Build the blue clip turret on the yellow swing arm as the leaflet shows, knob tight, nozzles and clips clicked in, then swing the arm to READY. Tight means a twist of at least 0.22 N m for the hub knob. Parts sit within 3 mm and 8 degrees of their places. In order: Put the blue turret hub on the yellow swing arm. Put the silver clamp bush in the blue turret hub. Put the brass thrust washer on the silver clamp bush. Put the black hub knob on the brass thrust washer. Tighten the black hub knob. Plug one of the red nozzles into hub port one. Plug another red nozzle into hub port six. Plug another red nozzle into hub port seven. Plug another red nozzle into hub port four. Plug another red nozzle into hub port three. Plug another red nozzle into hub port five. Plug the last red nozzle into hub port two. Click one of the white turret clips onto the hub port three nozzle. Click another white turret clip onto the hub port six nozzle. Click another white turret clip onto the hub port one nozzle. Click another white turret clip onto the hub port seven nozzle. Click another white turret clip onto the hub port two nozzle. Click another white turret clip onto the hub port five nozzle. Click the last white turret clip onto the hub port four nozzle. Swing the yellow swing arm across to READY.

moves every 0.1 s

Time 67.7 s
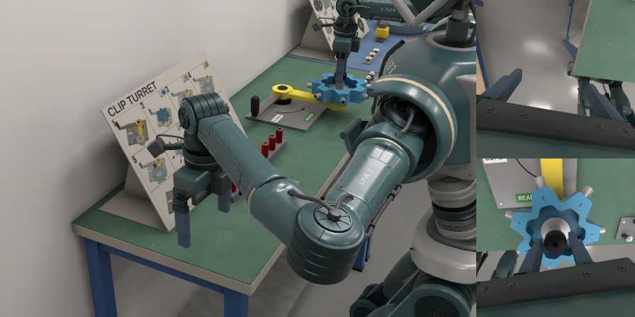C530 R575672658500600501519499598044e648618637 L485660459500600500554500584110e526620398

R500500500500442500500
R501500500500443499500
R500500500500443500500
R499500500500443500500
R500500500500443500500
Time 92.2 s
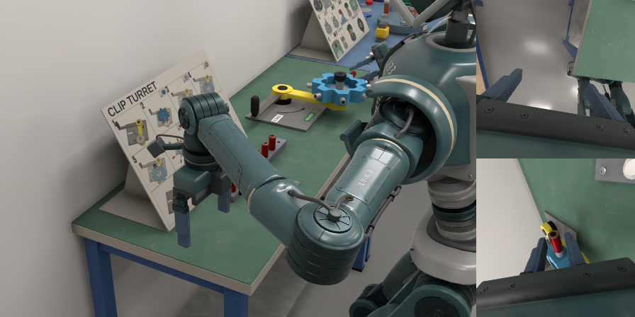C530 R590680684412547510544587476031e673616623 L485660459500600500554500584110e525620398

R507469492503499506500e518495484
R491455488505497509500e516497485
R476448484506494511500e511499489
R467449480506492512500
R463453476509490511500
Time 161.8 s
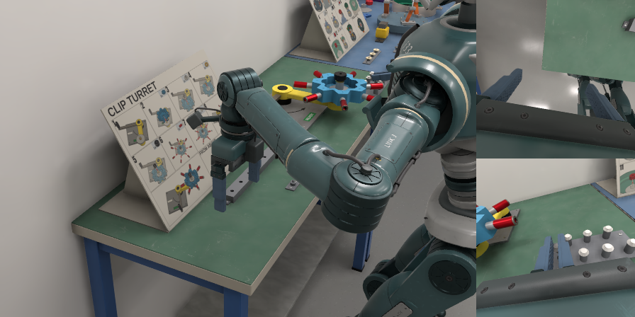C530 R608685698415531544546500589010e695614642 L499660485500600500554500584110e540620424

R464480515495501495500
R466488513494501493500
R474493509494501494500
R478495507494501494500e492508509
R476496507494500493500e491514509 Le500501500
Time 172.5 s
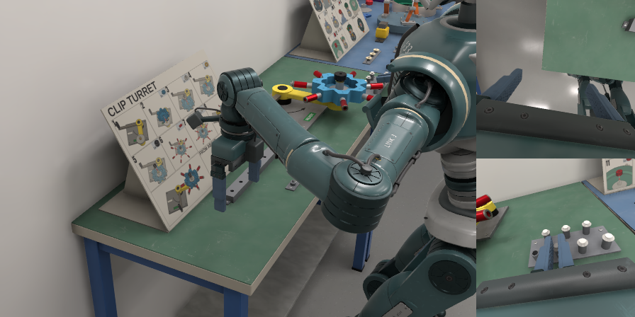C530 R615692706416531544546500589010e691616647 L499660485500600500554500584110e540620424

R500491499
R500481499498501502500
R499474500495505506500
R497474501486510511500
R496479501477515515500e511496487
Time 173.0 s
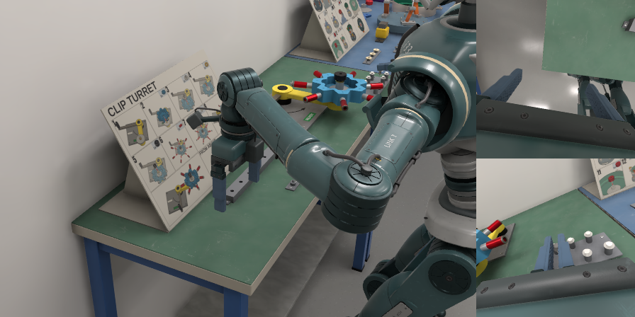C530 R614681706417529548554519582010e695612642 L499660485500600500554500584110e540620424

R496486499472517515500e510498488
R496490497470517516500e508497490
R496492495469516516500e506495492
R496494494469515515500e506496492
R496495492468515515500e506497492
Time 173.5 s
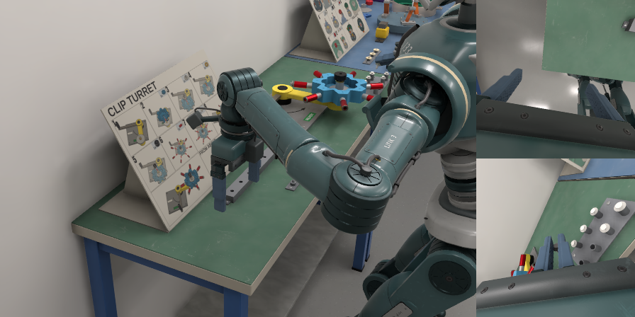C530 R612676704424538553560572535010e700610636 L499660485500600500554500584110e540620424

R495495490468514515500e505498492
R496495488468514514500e504498492
R496495486468514514500e504497492
R495495484468513514500
R495496482468513513500
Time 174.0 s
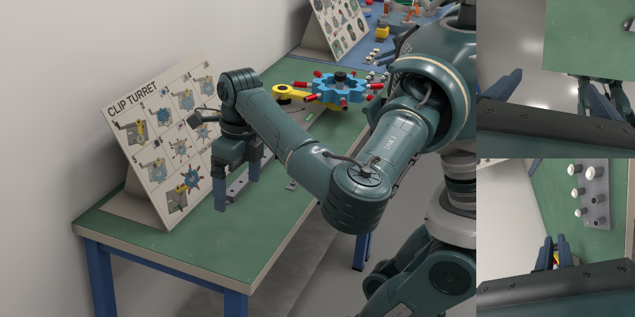C530 R609673696426550545540586469010e703610632 L499660485500600500554500584110e540621424

R496495480467513512500
R496496477466512511500
R496496476467512511500
R496497475466512510500
R496497474465512509500
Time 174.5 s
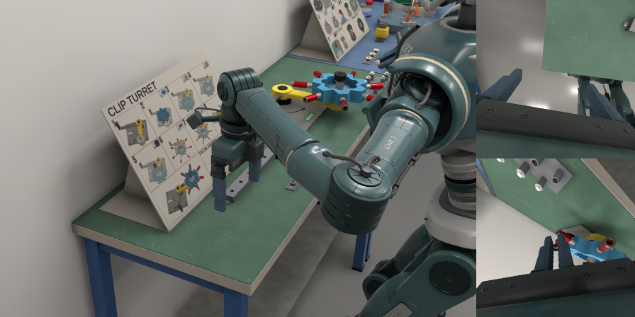C530 R608671683425561526512552415010e704605629 L499660485500600500554500584110e540621424

R497497473465511508500
R498497471465511507500
R498497471464511506500
R498498471464510505500
R499498471464509504500
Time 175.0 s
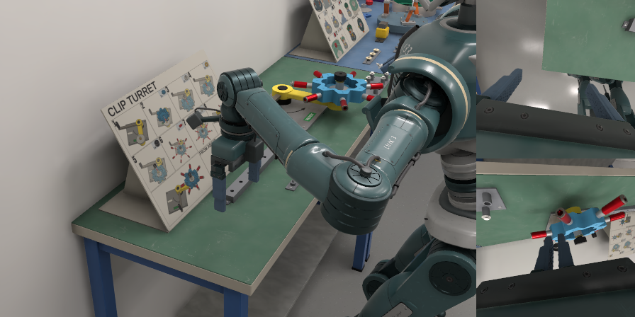C530 R607670667422563499490486401010e704601628 L499660485500600500554500584110e540621424

R499499471464509502500e499498501
R499500471464509501500
R500501471463508499500
R501502470463507498500
R500504469464505497500
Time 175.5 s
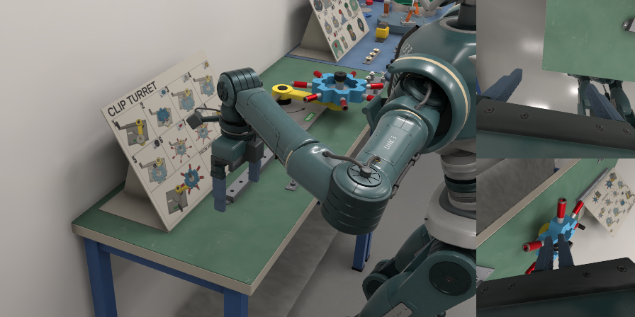C530 R608670651422554470474427436010e702598630 L499660485500600500554500584110e540621424

R500507471467504496500e494503511
R501509480477502496500
R501510489488500497500
R501507496495500498500
hold
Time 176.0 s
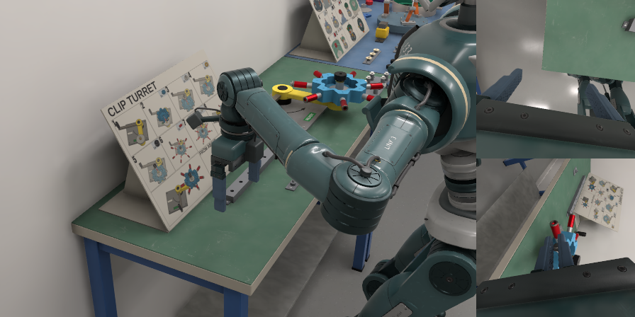C530 R608674643424548456468413462010e699600635 L499660485500600500554500584110e540621424

R500500500
hold
R500500499
R500501494
R500502486
R499504475
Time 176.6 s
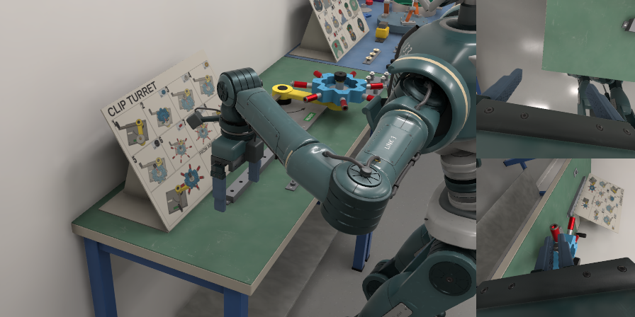C530 R608674640424548456468413462010e699599634 L499660485500600500554500584110e540621424

R499506467
R498510472500499500500
R497513481
R497513492
R497511500
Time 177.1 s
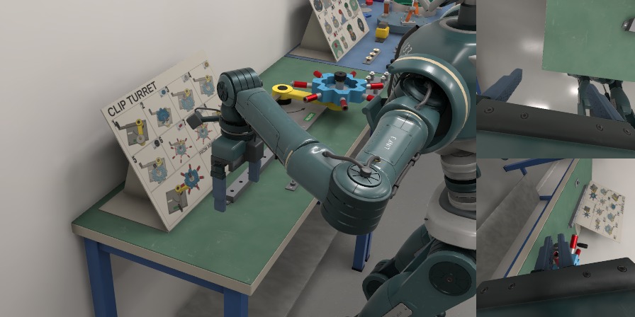C530 R607679628424547456468413461010e699600634 L499660485500600500554500584110e540621424

R495506504
R494502506
R493500507
R493500507
R493500506
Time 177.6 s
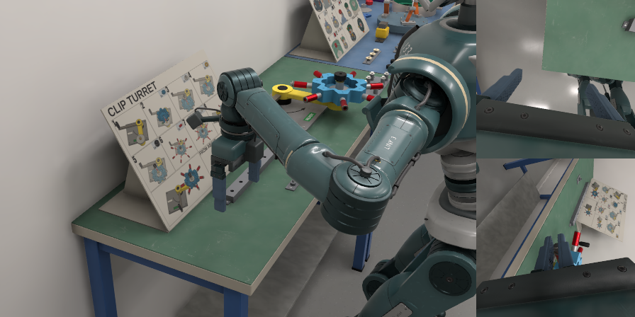C530 R604681631424548456468413461010e697602638 L499660485500600500554500584110e540621424

R494500505e499506503
R494499505
R493499507501501501500
R493500507
hold
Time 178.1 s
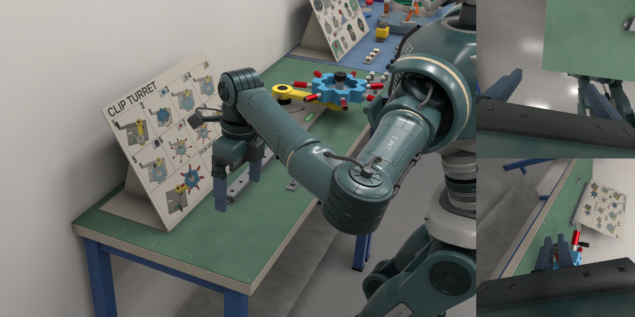C530 R603681632425547454469413462010e696604639 L500660485500600501554500584110e540621424

R496500505
R499500502
R500500501
R501500500
R502500500
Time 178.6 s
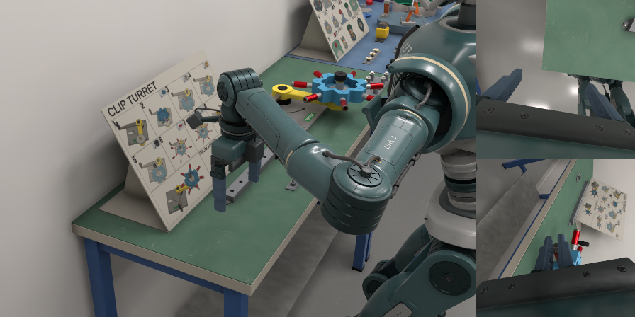C530 R603681632424547456469413461010e697603638 L499660485500600500553500584110e540621424

hold
hold
R501500499500500500515
hold
hold
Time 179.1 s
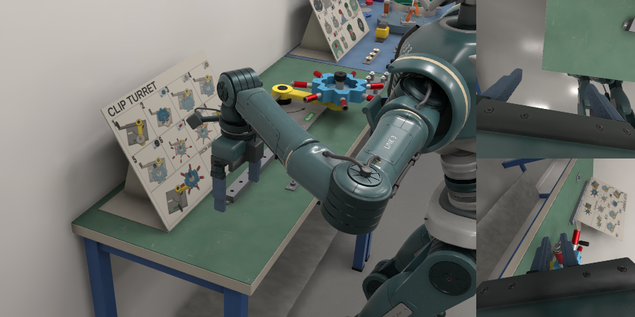C530 R603681631424547456469413461023e697603638 L499660485500600500554500584110e540621424

hold
R501500500
R504499501
R508496502
R516493504502501499500
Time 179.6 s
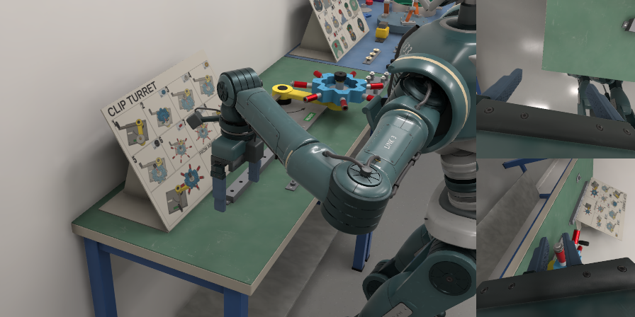C530 R605680632424547456469413461025e698602636 L499660485500600500554500584110e540621424

R523490508506501499500
R523492515518500501500
R519495521529497502500e515491470
R514497523534494502500e512497474
R510499524535491502500e511500479
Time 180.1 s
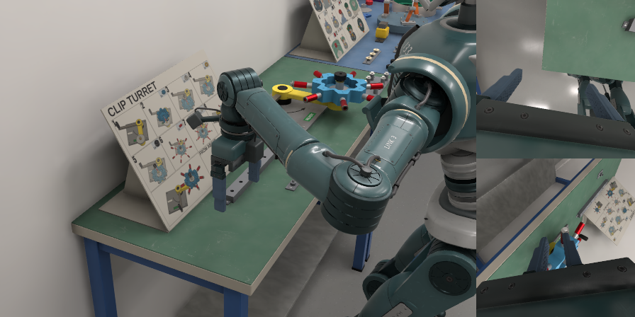C530 R615677641423559475473434430025e705596622 L499660485500600500554500584110e540621424

R508500523535489501500e509503483
R507500523535489499500e508504485
R507500523535489498500
R506500523535488498500
R506500525535488497500
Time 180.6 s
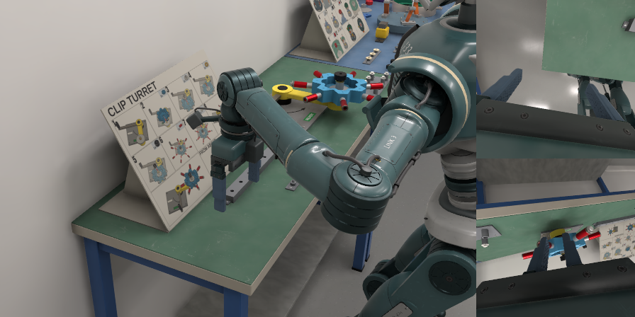C530 R619677654425566501493494400025e709599615 L499660485500600500554500584110e540620424

R506500526535488495500
R507500526534487494500
R506500527534487493500
R506500528534487492500e503512498
R505500527533487491500e503513499
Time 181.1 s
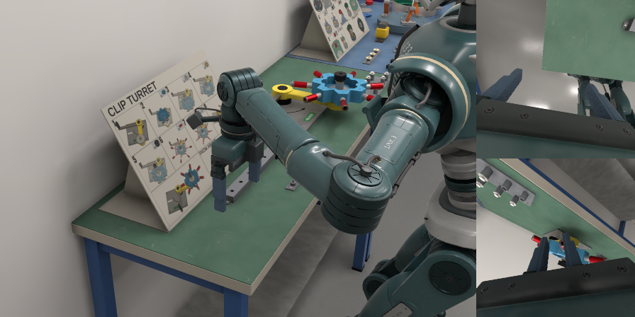C530 R622677669428564527519556419025e711604613 L499660485500600500554500584110e540621424

R505500527533488490500e502511501
R505500527533488489500
R505500527532488488500
R505500527532488487500
R504501526532488486500
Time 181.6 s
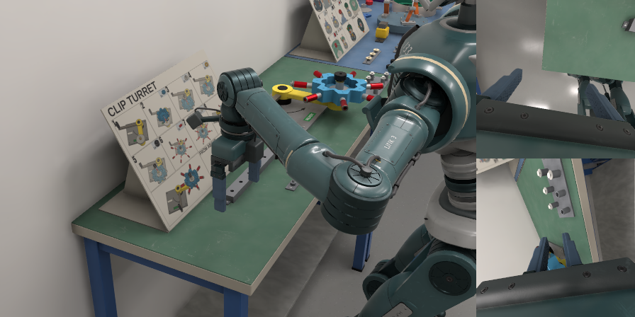C530 R624677684430554547547584474025e711610615 L499660485500600500554500584110e540621424

R504501526532488485500
R504501525531488484500
R504501524531488484500
R503501523531488483500
R503502522530489482500
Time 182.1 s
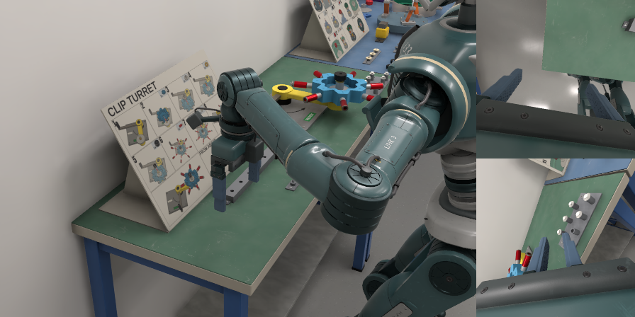C530 R625677697431540560568564536025e707609625 L499660485500600500554500584110e540621424

R502503522530489481500
R501505522530489480500
R500508522527489480500
R499511521524490482500
R498512515515493487500
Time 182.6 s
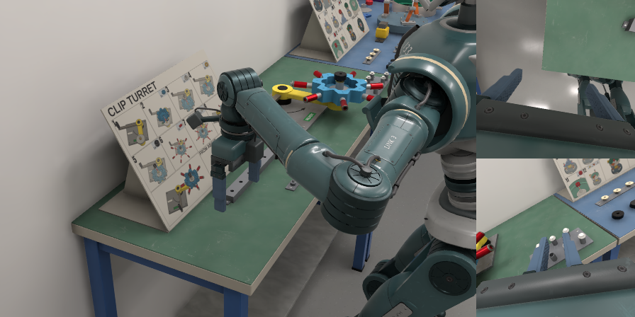C530 R625681709429530564569510572025e701612635 L499660485500600500554500584110e540621424

R497510509507496492500
R499506504
R500502501500500499500
hold
R500500500500500500500
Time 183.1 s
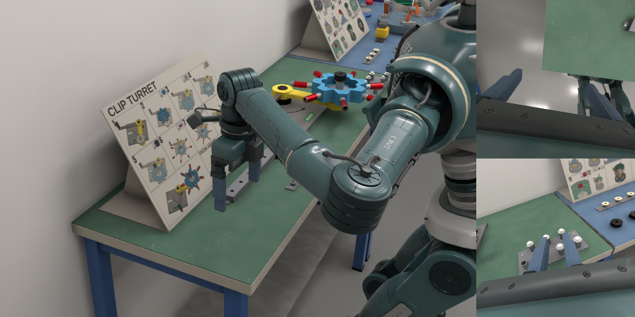C530 R624684712429531564567500574025e699613638 L499660485500600500554500584110e540621424

hold
R499501501
R497505504
R494510507
R492514508
R491515508
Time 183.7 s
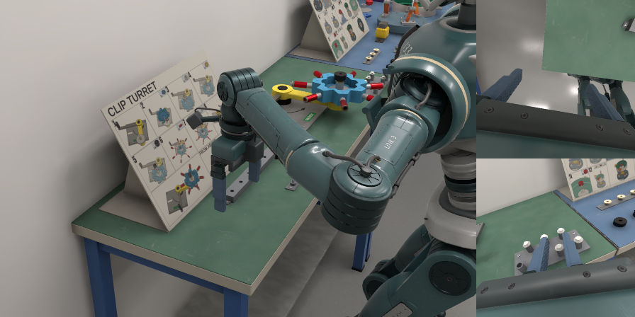C530 R622688714429531563567500574025e695615642 L499660485500600500554500584110e540621424

R493512507
R496508504
R498504502
hold
hold
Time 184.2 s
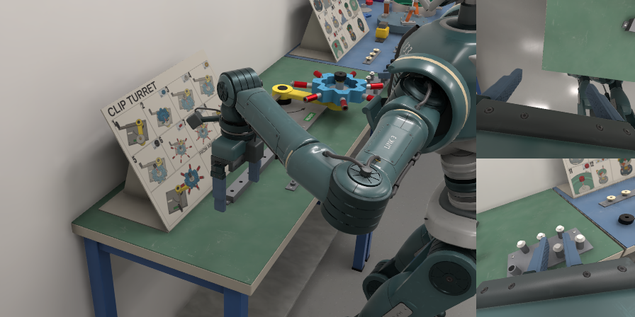C530 R620692716429531564567500574025e691617646 L499660485500600500554500584110e540621424

R500500499500500500476
hold
hold
R500500500
hold
hold
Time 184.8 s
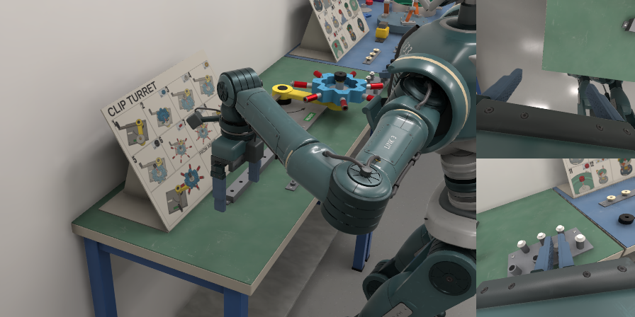C530 R620692716429531564567500574010e691617646 L499660485500600500554500584110e540621424

R500496500
R500491500
R499481500498501502500
R497473499495503505500e516496483
R492470497485506510500
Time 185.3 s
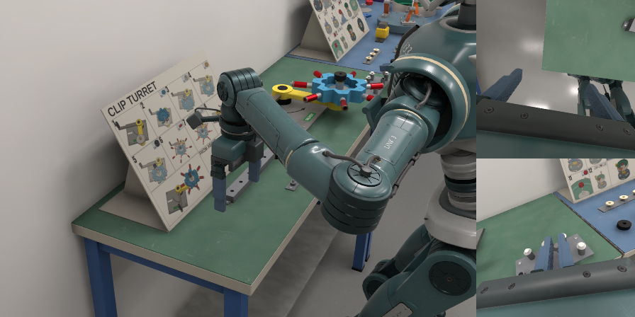C530 R619684716430531564568505573010e696615642 L499660485500600500554500584110e540621424

R487472494474508515500
R484477492469508515500
R484481492469508512500e506500493
R482482492469507510500e501497498 Le500499499
R480482490467506509500e495492505
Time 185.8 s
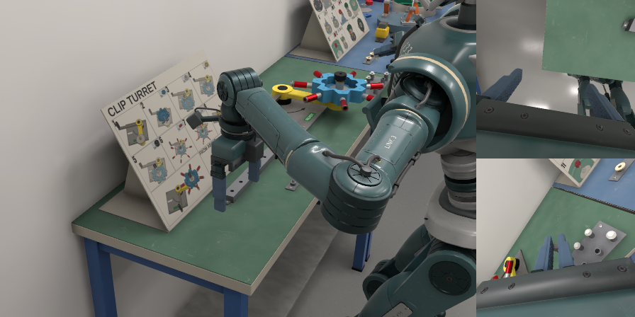C530 R611671712430548553571554544010e700613637 L499660485500600500554500584110e540621424

R477483487465506507500e492494509
R478482487463506504500
R480484488463507501500
R481488487462507498500
R483493487463507495500
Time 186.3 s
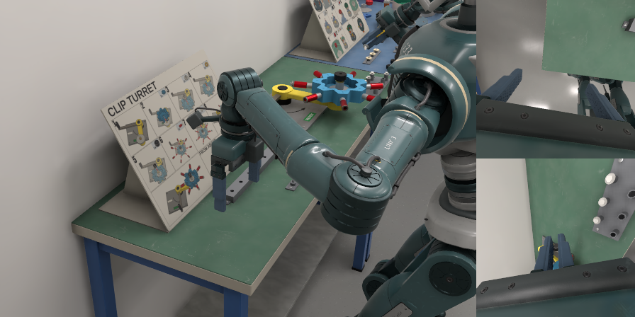C530 R600663705433572519572569489010e692611645 L499660485500600500554500584110e540621424

R486497488466506492500
R491504491477504492500
R496509495487502494500
R499507497494501497500
hold
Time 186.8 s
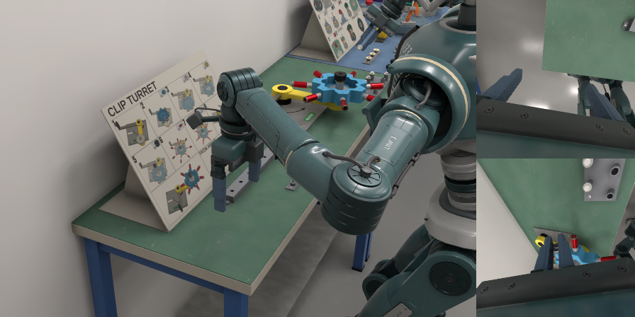C530 R596664701443582494577550461010e682615653 L499660485500600500554500584110e540621424

hold
hold
R500505499
R499512497
R499522495501501499500
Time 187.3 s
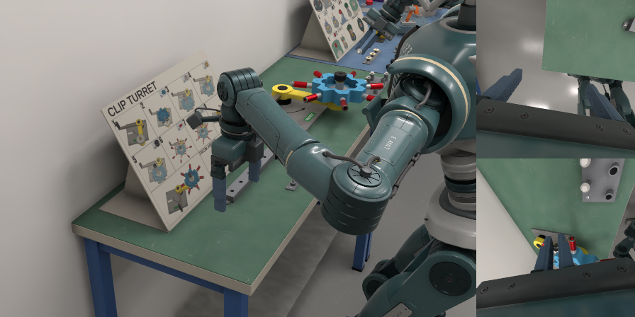C530 R596668700444582494577550461010e683615653 L499660485500600500554500584110e540621424

R498529493
R498529492
R497525492
R498518495
R498511496
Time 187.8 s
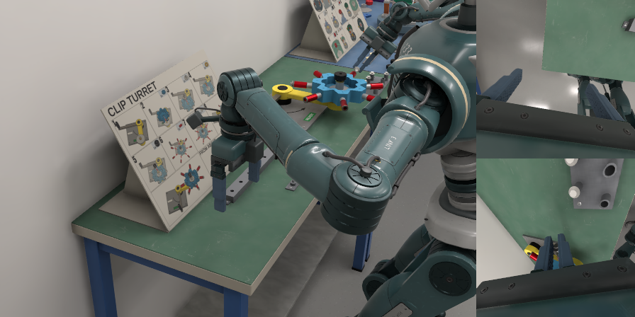C530 R595681696444583495577550460010e682616653 L499660485500600500554500584110e540621424

R497505495
R496502493
R496500492
R496499492
R496500492
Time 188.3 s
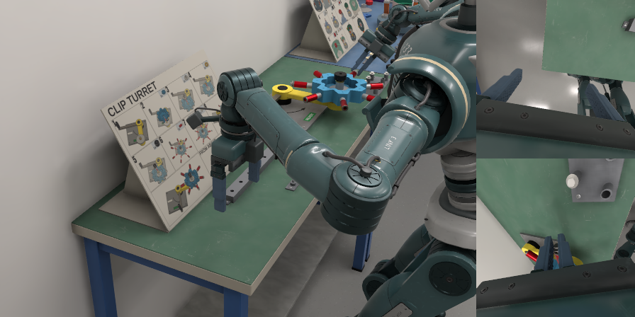C530 R593682692444583495577550460010e682615653 L499660485500600500554500584110e540621424

R496500492
R496500493
R495500492500500500500
R495500492
R496500493
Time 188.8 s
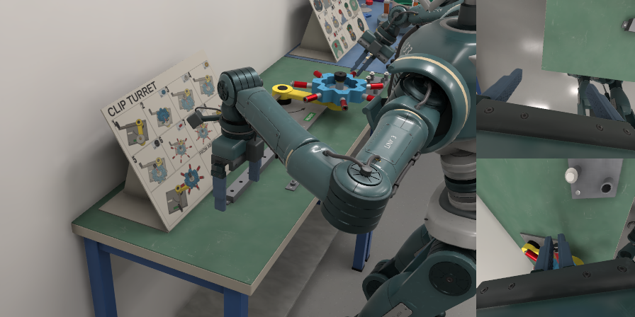C530 R592682691444583498576550460010e683615652 L499660485500600500554500584110e540621424

R498500496
R500501499
R501501501
R501500502
R501500502
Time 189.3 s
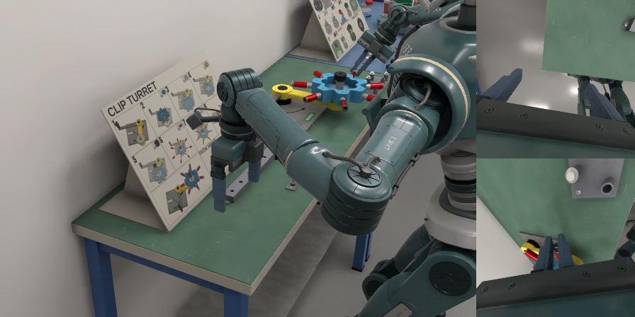C530 R592682691444583496577550460010e683615653 L499660485500600500553500584110e540621424

hold
hold
R502500502500500500515
hold
hold
hold
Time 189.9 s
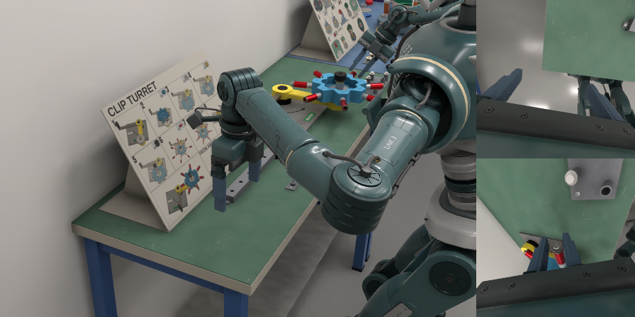C530 R593682692444583495577550460025e683615653 L499660485500600500554500584110e540621424

hold
hold
R501498501
R503496502
R509491504501500500500
R516484508503501500500
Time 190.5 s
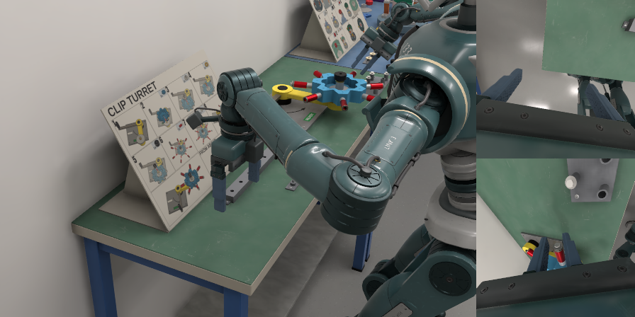C530 R595679693444583497577550461025e684614652 L499660485500600500554500584110e540621424

R522482513511499501500e518494486
R527486518524496501500e522490480
R528493521532494501500e524487476
R528498521535492500500
R527499520536491499500
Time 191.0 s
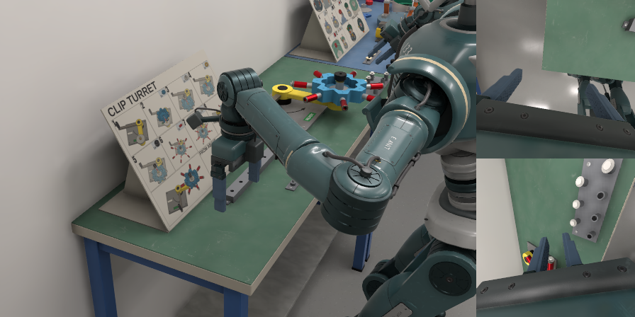C530 R609674704440574532577563499025e695609641 L499660485500600500554500584110e540621424

R528502520537491497500
R526503519534491496500
R523503517530491496500
R521503516528492495500e498491501
R521504516530491493500e493493507
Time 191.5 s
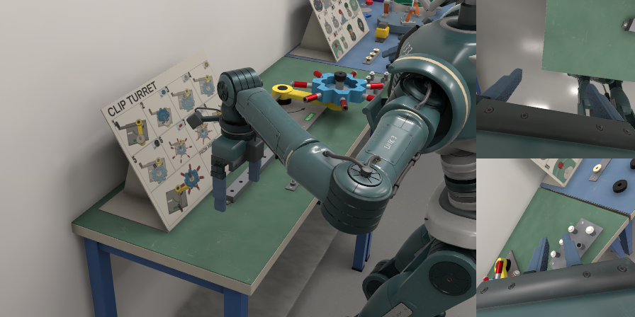C530 R622676713436549559577544546025e699604636 L499660485500600500554500584110e540621424

R521507516533489491500
R518509516532488490500
R515512514528488488500
R508514511519491490500
R502514508509494493500
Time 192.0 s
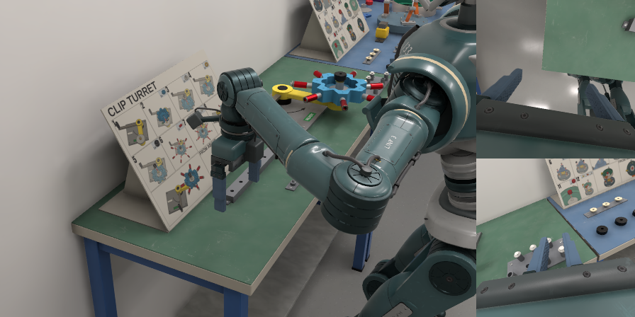C530 R629682721429530564568502574025e694608643 L499660485500600500554500584110e540621424

R499509504
R499503501500500499500
hold
hold
hold
R498506503
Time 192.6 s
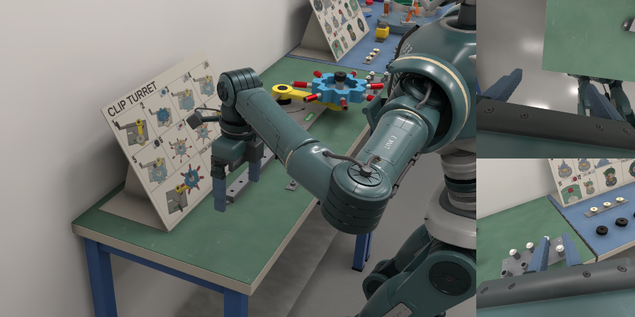C530 R629684721429531564567500574025e692609644 L499660485500600500554500584110e540621424

R495512505
R492516507
R492516508
R494512506
R496508504
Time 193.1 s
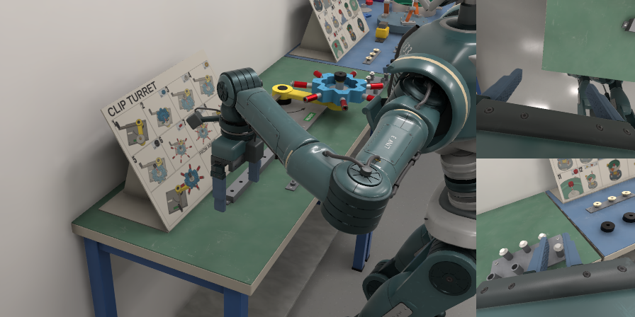C530 R625691725429531564567500574025e687614650 L499660485500600500554500584110e540621424

hold
hold
hold
R500500500500500500475
hold
hold
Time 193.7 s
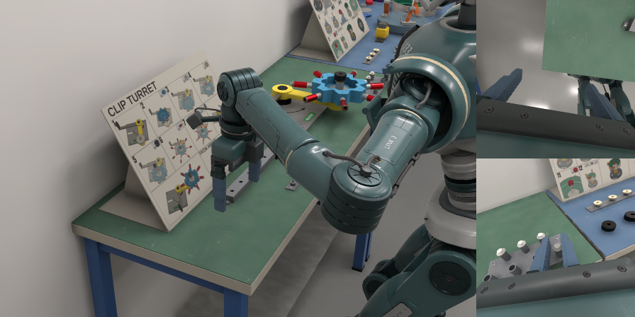C530 R625692725430531564567500574014e686615650 L499660485500600500554500584110e540621424

hold
hold
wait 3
R500496500
R500491500
R499480502
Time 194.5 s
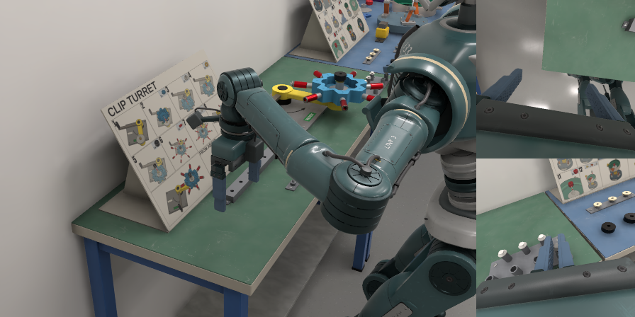C530 R625690725429531564567500574010e687614649 L499660485500600500554500584110e540621424

R498470507
R495461517
R491457526499500501500
R491461524495505502500
R492469517490510503500
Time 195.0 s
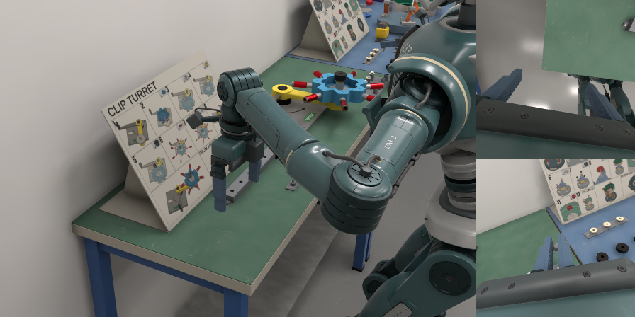C530 R621670735431533565569503572010e690609646 L499660485500600500554500584110e540621424

R495480508489511504500e505498495
R497490502491509503500e506504495
R499495499492508503500e508510494
R500498498491508503500e510518492 Le500499500
R498499496489508503500e510524493
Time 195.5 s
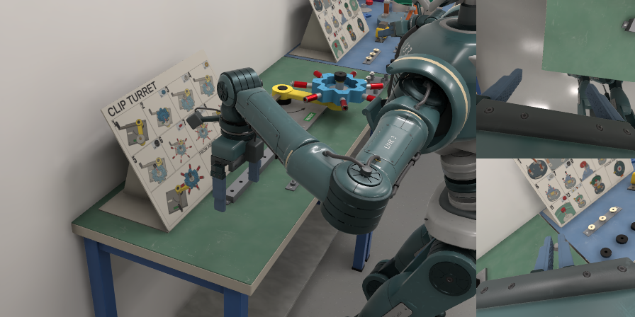C530 R620664736441542569580519557010e694612643 L499660485500600500554500584110e540620424

R499498496489510503500e506519495 Le501500501
R498497495487512504500
R499497491482516506500
R499496485478521507500
R499498479475524507500
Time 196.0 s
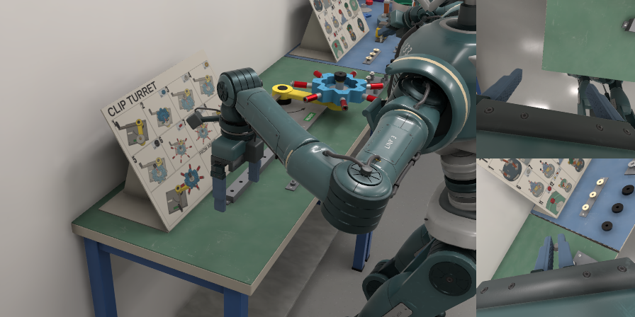C530 R619662732456558568589539524010e696618641 L499660485500600500554500584110e540620424

R498499475473524508500
R498501470472525508500
R498503466472525508500
R499505462473525508500
R499506459473525508500e496503502
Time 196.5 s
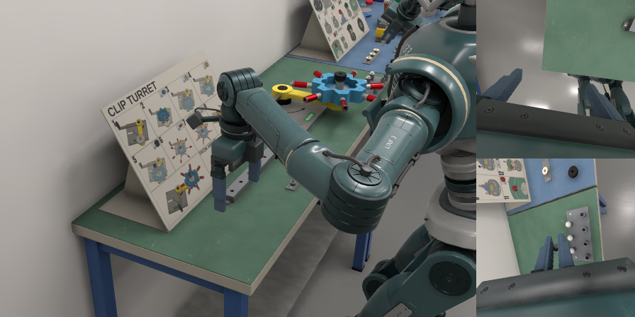C530 R620663715474584548579547460010e694618643 L499660485500600500554500584110e540620424

R498508457472525508500
R498509456471525509500
R498510456472525509500
R498511456473524508500
R498514456474523508500
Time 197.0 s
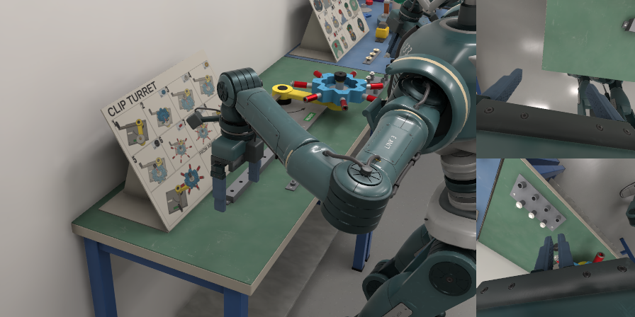C530 R620668691476596512542521412010e695619642 L499660485500600500554500584110e540620424

R498516458476520507500e508503490
R499516472484513505500e507503492
R499512486493506502500e504502495
R500507494497503501500
hold
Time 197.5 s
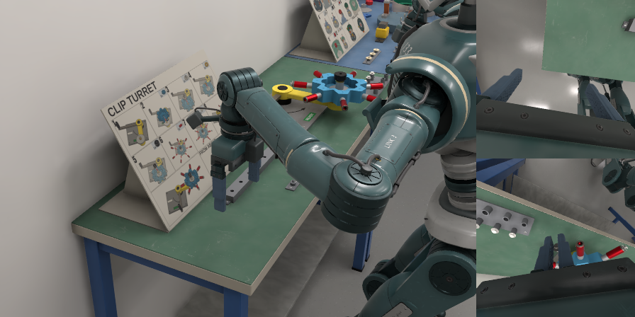C530 R619674678470595494520500402010e698620639 L499660485500600500554500584110e540620424

R500501500
hold
hold
R500500499
R500501495
R500502489
